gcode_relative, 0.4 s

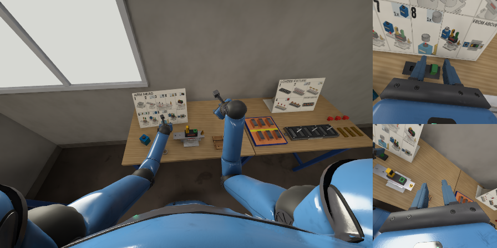R 579 -217 388, 71 -1 -71, 50 -71 50, 35. L 717 109 88, 76 2 -65, 2 -100 0, 42. Base. Camera 104 -5 893, 60 -4 -80, -7 -100 0

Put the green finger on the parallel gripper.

T2 G91 G1 X-0.1 Y0.2 Z-24.7
